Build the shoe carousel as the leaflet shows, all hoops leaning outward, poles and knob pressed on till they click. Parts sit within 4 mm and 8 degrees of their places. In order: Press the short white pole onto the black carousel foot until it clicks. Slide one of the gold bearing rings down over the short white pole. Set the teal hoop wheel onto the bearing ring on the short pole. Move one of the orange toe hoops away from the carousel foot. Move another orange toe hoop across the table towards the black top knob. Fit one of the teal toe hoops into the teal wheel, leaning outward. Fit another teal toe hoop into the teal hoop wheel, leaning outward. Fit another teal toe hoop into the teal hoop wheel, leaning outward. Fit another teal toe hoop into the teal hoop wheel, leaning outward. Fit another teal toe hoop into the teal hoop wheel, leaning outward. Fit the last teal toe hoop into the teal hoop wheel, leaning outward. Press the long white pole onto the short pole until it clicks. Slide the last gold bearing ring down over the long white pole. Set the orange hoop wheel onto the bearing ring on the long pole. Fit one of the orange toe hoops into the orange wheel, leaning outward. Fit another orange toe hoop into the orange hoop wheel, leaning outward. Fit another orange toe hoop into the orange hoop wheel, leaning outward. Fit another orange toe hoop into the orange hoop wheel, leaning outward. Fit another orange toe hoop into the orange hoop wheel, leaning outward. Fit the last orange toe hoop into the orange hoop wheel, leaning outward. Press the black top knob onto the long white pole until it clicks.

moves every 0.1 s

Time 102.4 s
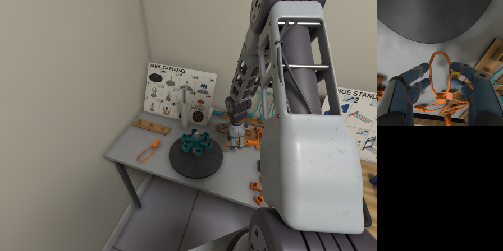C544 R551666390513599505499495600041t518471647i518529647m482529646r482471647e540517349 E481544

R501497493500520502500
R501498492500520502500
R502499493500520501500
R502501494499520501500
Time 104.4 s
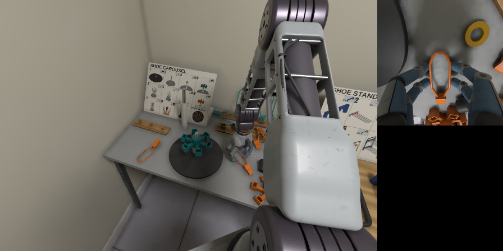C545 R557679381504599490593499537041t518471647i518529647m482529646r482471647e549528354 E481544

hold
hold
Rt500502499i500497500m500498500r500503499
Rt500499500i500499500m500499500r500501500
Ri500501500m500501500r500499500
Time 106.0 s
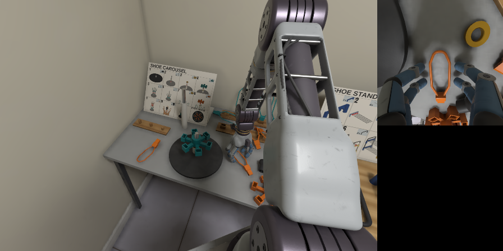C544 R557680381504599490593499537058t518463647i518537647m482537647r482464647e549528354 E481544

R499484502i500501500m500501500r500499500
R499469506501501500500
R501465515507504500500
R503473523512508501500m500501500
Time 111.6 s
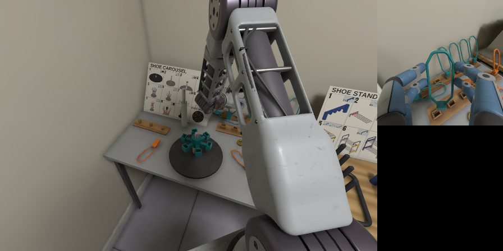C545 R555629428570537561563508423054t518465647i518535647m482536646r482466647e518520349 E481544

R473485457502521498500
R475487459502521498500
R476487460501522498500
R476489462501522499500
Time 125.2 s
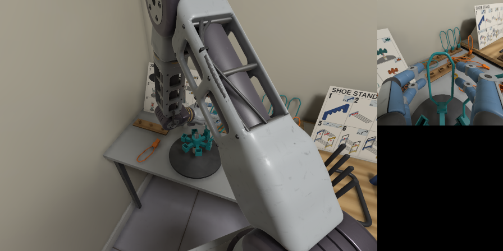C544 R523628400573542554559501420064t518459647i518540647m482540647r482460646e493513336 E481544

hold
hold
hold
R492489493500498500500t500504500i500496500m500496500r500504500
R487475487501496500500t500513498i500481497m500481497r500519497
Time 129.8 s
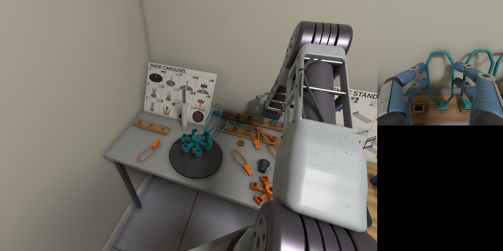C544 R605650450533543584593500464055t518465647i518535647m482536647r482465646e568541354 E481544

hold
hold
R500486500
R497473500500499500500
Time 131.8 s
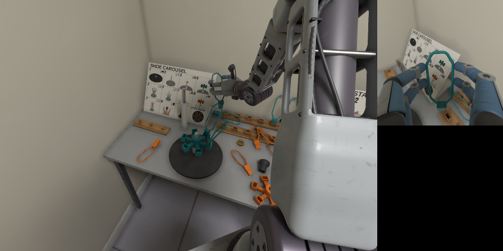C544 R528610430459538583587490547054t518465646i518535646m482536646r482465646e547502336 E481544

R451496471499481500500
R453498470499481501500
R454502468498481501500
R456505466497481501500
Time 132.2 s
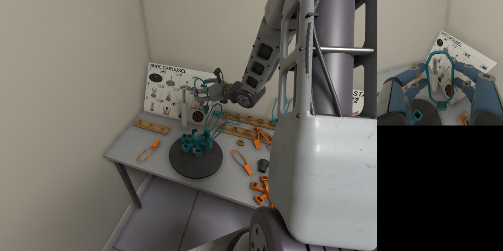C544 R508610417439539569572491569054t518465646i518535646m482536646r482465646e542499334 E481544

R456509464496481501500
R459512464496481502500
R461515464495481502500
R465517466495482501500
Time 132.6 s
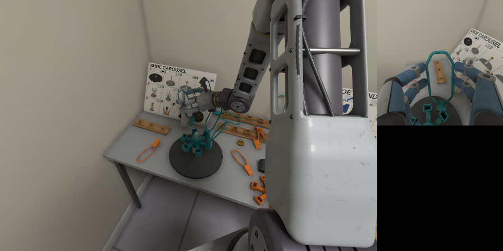C544 R490615402423541548552497585054t518465646i518535646m482536646r482465646e538500336 E481544

R472517472495485501500
R482515480496489501500
R491509489498494501500
R497504496
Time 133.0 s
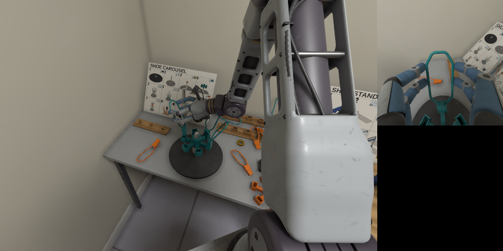C545 R483620394417542536541501591054t518465646i518535646m482536646r482465646e535504339 E481544

hold
hold
hold
R500504502
R500509502500499501500
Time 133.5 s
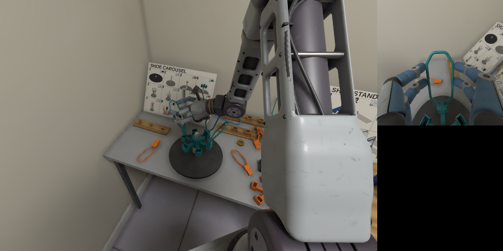C544 R483620394417542536541501591054t518465646i518535646m482536646r482465646e535505340 E481544

R500512502
R500512501
R500514500
R500516500
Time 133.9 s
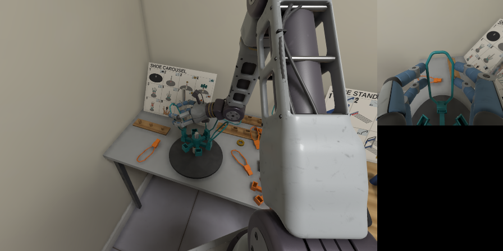C544 R483626395416541535540502592054t518465646i518535646m482536646r482465646e535509343 E481544

R500512500
R500505500
hold
hold
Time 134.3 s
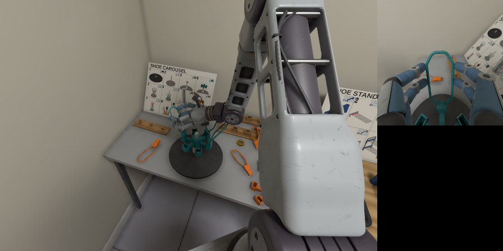C544 R483629395416541536540502592054t518465646i518535646m482536646r482465646e535512345 E481544

hold
R502500504500507500500
R504500509500515500500
R506500511500519500500
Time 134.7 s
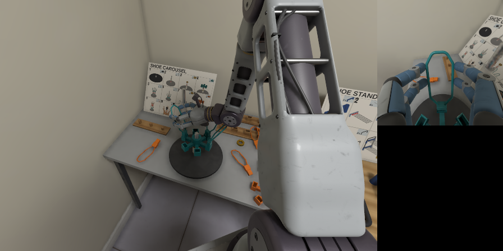C544 R485629397421541546551502586054t518465646i518535646m482536646r482465646e534511345 E481544

R508500511500519500500
R508500510500518499500
R509500510500518499500
R510500509500519500500
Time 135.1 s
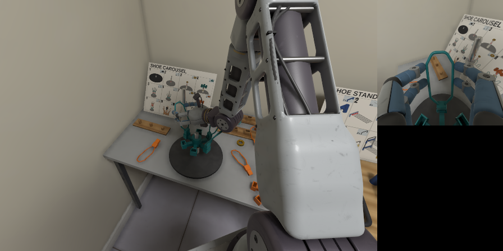C544 R489629402436541564571502570054t518465646i518535646m482536646r482465646e530509343 E481544

R510500509501519500500
R510500508501519500500
R510500507500519499500
R511500506500519500500
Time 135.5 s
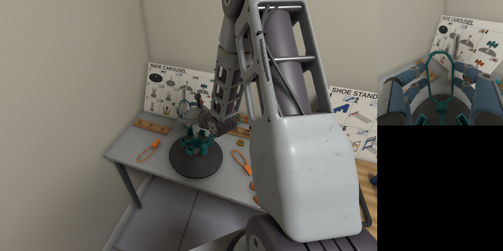C544 R493629406455541579587502549054t518465646i518535646m482536646r482465646e524509342 E481544

R512499506500519500500
R513500505500519500500
R512499504500519499500
R511500503500517499500
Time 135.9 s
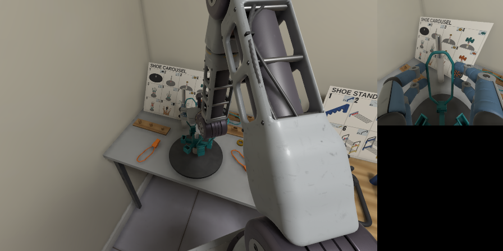C545 R499628408477541588597502525054t518465646i518535646m482536646r482465646e517508341 E481544

R510500502501515500500
R507500501501510500500
hold
hold
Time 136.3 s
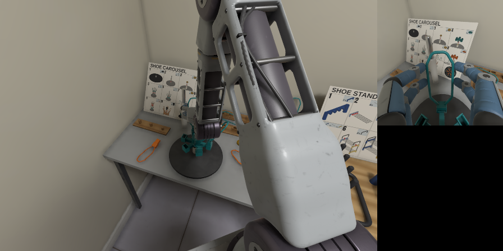C545 R502628408487541590599502514054t518465646i518535646m482536646r482465646e512509340 E481544

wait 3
Rt500503500i501496500m501496500r501504500
Rt500501500i500499500m500499500r500501500
Rt500499500i500501500m500501500r500499500
hold
Rt500499500i500501500m500501500r500499500
Rt500499500i500501500m500501500r500499500
Rt500497500i500503500m500503500r500497500
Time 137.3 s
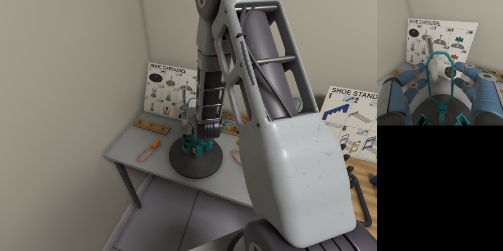C544 R501628408487541590599501514057t518463646i518537646m482537646r482464646e512509340 E481544

Rt500494500i500506500m500505500r500494500
Rt500495500
Rm500503500
hold
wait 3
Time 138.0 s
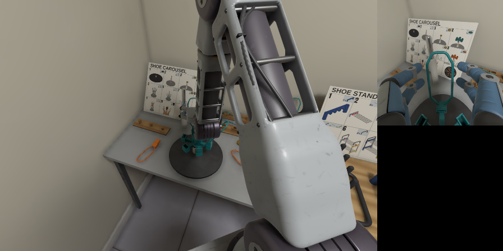C544 R501628408487541590599501514068t518458646i518542646m482542646r482458646e512509340 E481544

R504491490t500504500i500496500m500496500r500504500
R511480482500501500500t500507500i500491500m500491500r500509500
R524470487501503501500t500524495i500466492m500467492r500533492
R535468501502506501500t500501500i500499500m500499500r500500501
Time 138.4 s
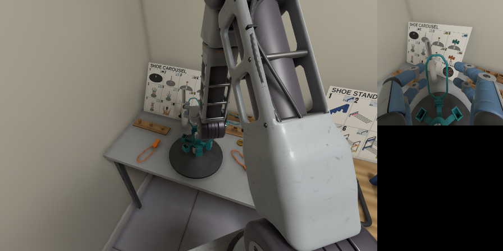C544 R506621404488540591599502512044t518468646i518529645m482529645r482471645e516502335 E481544

R544469509502508501500i500509501m500509501
R547472511502508501500m500516503r500484503
R550479513502508501500
R551485514501509500500
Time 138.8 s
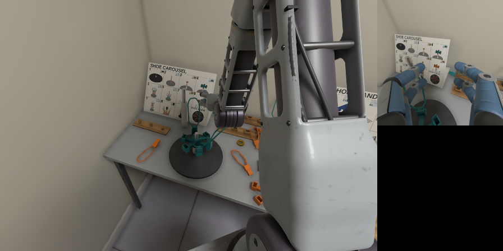C544 R525610408497537593600503501058t518463646i518537646m482537647r482463647e528494329 E481544

R553493515500509500500t500499500
R553498515500509500500
R553507516499508500500
R552512516498508499500
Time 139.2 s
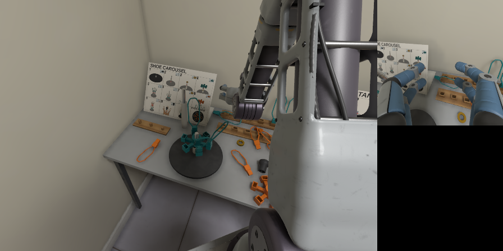C544 R547609414509538592599503489060t518462646i518538646m482538647r482462647e539494329 E481544

R551517515498508500500
R549520515498507500500
R549523515497507500500
R548525515497506500500
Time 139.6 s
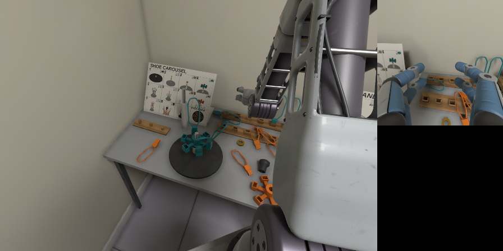C544 R568617420518541590598503479060t518462646i518538646m482538647r482462647e550501335 E481544

R547526514498506500500
R547527514498506500500
R547527515498505500500
R547527515498505500500
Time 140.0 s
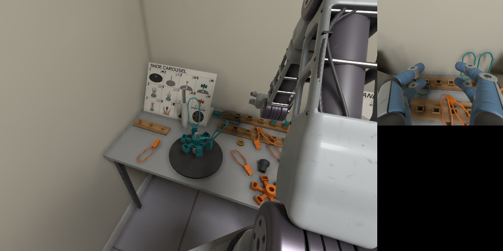C544 R588628426524544587596502472060t518462646i518538646m482538647r482462647e561512340 E481544

R547528515499505499500
R546527515499504499500
R546526515500504499500
R544523514500504499500
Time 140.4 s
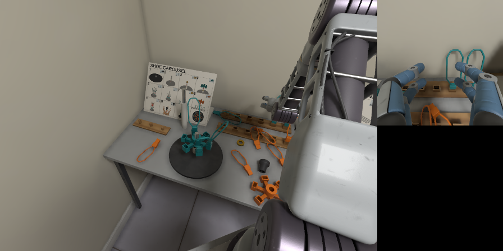C544 R607639432530544584594501466060t518462646i518538646m482538647r482462647e572524345 E481544

R535519513500503499500
R525513511501502499500
R514507506
hold
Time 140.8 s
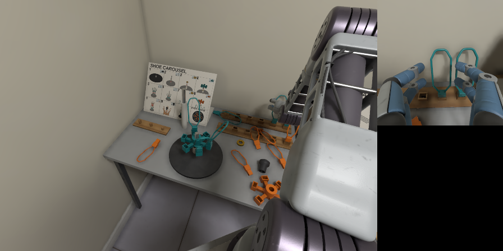C545 R618645436533544584593500463060t518462646i518538646m482538647r482462647e578533346 E481544

hold
hold
hold
R503506510500500499500
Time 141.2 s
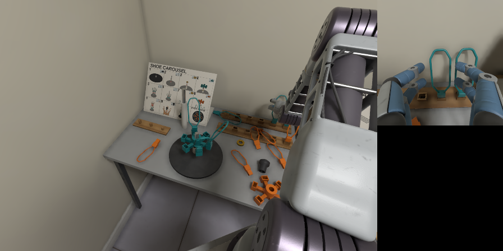C544 R619645436533543584593500463060t518462646i518538646m482538647r482462647e578533346 E481544

R506511520500499499500
R507513522
R506508517
R504505510
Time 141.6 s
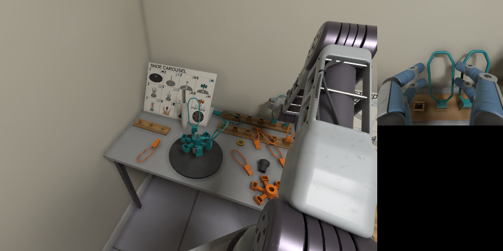C545 R621650444533543584593499464060t518462646i518538646m482538647r482462647e579540349 E481544

hold
hold
Rt500502500i500498500m500498500r500502500
Rt500505500i500495500m500495500r500505500
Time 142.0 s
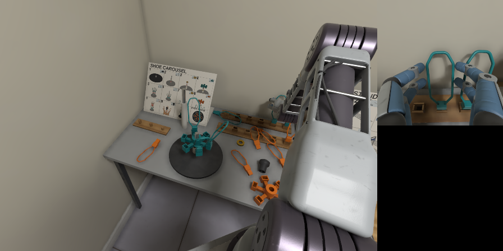C544 R622650444533543584593499464058t518463646i518537646m482537647r482463647e579541349 E481544

Rr500505500
Rt500501500i500495500m500499500r500505500
Rt500502500i500497500m500497500r500503500
Rt500504499i500495499m500494499r500505499
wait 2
R499486500
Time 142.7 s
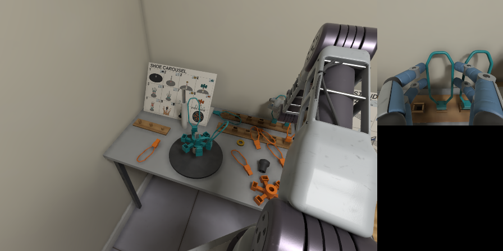C545 R621650444533543584593499464054t518465646i518535646m482535647r482465647e579541349 E481544

R496473499500499500500
R484469492500493499500
R471476485499487498500
R461478478499483497500
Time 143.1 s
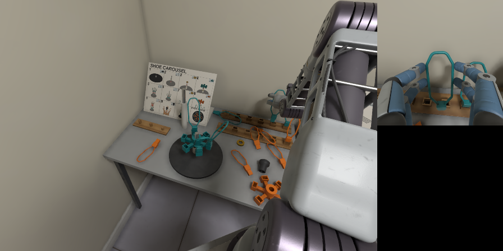C544 R615639441526543586596497472054t518465646i518535646m482535647r482465647e577530345 E481544

R455479476499481497500
R453479475500480498500
R453479475500480499500
R454478475501479500500
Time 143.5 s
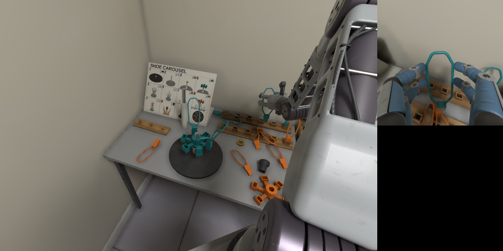C544 R594630430501543590600494501054t518465646i518535646m482535647r482465647e575518339 E481544

R454477476502479500500
R455477476502479500500
R455477476502479501500
R457477476502479501500
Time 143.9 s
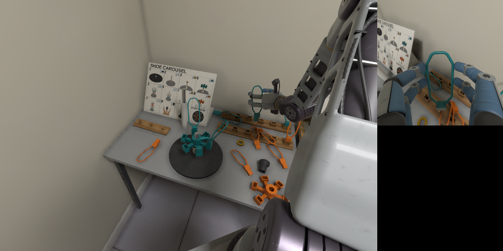C544 R575620421476540588595494529054t518465646i518535646m482535647r482465647e573508333 E481544

R457477477503480501500
R458477477503480501500
R458478478503479502500
R459479479502479501500
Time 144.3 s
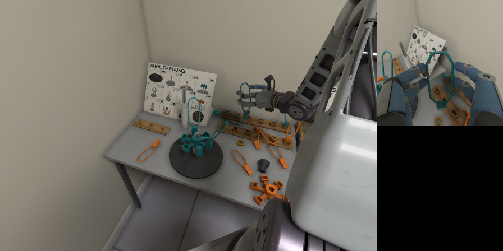C544 R559612413455537581586493551054t518465646i518535646m482535647r482465647e570502328 E481544

R460482479502479501500
R461482479502479501500
R462484479502479501500
R462485480502480500500
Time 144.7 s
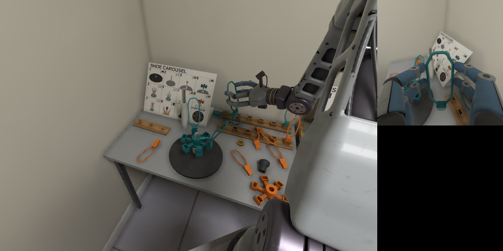C544 R540604402431534564565492575054t518465646i518535646m482535647r482465647e566497325 E481544

R463488480502480500500
R464490481501479500500
R465492482501479500500
R466494482501480500500
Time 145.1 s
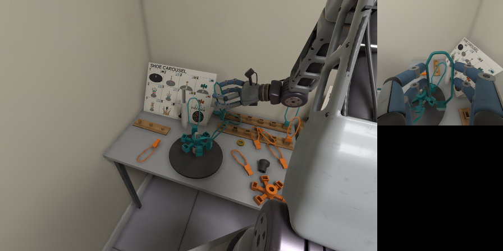C544 R525600394416534543542490590054t518465646i518535646m482535647r482465647e561495325 E481544

R467495482500480500500
R468498483500480499500
R469500483500480499500
R470503483499480499500
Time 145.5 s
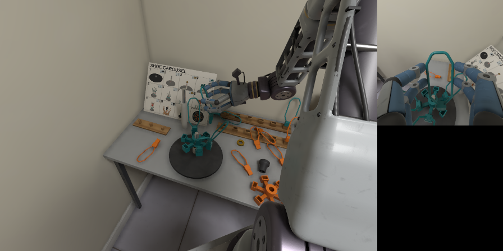C544 R512599386408535518515489598054t518465646i518535646m482535647r482465647e555496328 E481544

R471504484499480499500
R472507485499480498500
R473509486499480498500
R474511487498480498500
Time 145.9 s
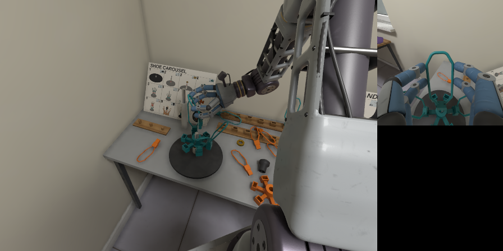C545 R500602380408537491487491599054t518465646i518535646m482535647r482465647e549499333 E481544

R475513487498480498500
R476516487498480497500
R478519488498481497500
R480522490498481497500
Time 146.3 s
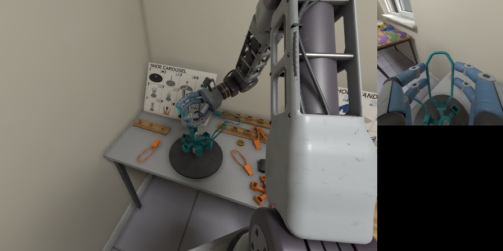C544 R492608374414540468463495593054t518465646i518535646m482535647r482465647e541505340 E481544

R483525492498481497500
R488526494498482496500
R492524496498485496500
R496515499
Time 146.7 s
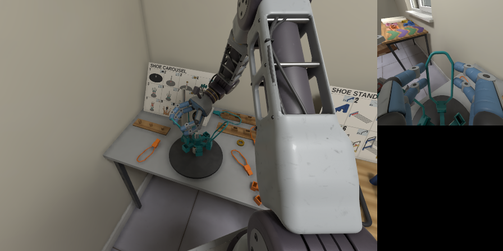C545 R487619371428543446440500580054t518465646i518535646m482535647r482465647e533515348 E481544

R498506500499497499500
hold
hold
hold
R500504500
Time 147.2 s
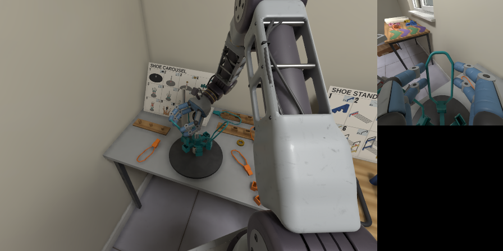C545 R486620371429543445439501579054t518465646i518535646m482535647r482465647e532517349 E481544

R500509499500500501500
R499512499
R500512499
R500514500
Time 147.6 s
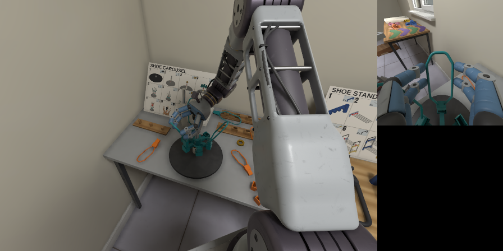C544 R486624371428542445439500579054t518465646i518535646m482535647r482465647e532520350 E481544

R500516500
R500512500
R500505500
hold
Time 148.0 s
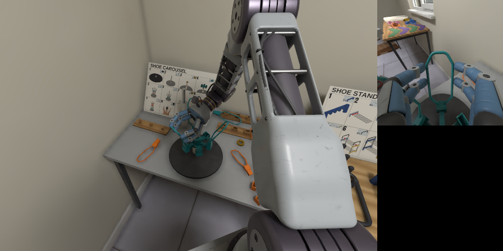C545 R486629371428542445439500579054t518465646i518535646m482535647r482465647e532523352 E481544

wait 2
Rt500502500i500498500m500497500r500502500
Rt500501500i500499500m500499500r500501500
Rt500499500i500501500m500501500r500499500
hold
Rt500499500i500501500m500501500r500499500
Rt500498500i500502500m500501500r500498500
Rt500495500i500505500m500505500r500495500
Rt500495500i500505500m500505500r500494500
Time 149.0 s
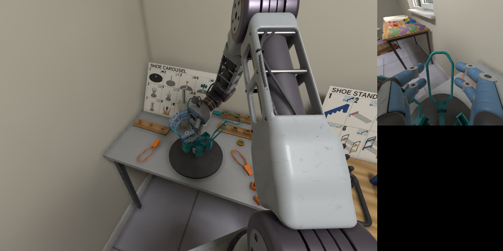C544 R486629371428542445439500579063t518460646i518539646m482539647r482461647e532523352 E481544

Ri500504500r500496500
Rm500502500
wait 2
R511491508500503500500
R521481515501506501500
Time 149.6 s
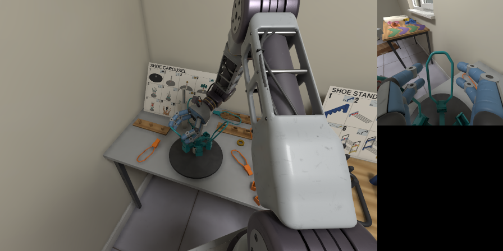C545 R486628371428542445439500579067t518458646i518542646m482542647r482458647e533523352 E481544

R526476518502511502500
R524478515502516503500
R525480514502520504500
R525481514502521504500
